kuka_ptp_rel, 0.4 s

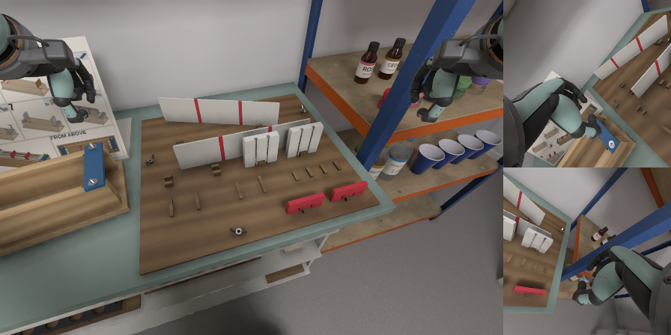R joints 99 90 -61 126 114 -103 102, 467 -264 251, 0 0 -100, 98 -17 0, 15, tips 14 20 90, 14 59 91, 5 37 62. L joints 119 92 -84 126 112 -94 100, 468 259 250, 0 0 -100, -98 -17 0, 16, tips 14 -19 91, 14 -59 91, 5 -37 62. Torso joints 210. Base. Head 0 40. Camera 165 -1 468, 65 0 -76, 0 -100 0

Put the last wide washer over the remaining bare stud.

R: PTP_REL {A1 0.01, A2 -0.16, A3 0.00, A4 -0.09, A5 0.06, A6 0.02, A7 -0.10}
R: GRIP(15.1)
L: PTP_REL {A1 -0.04, A2 0.03, A3 0.00, A4 -0.03, A5 -0.03, A6 0.05, A7 -0.07}
L: GRIP(16.6)
SET_base({forward 3.5, left -9.6, turn_left -6.03})
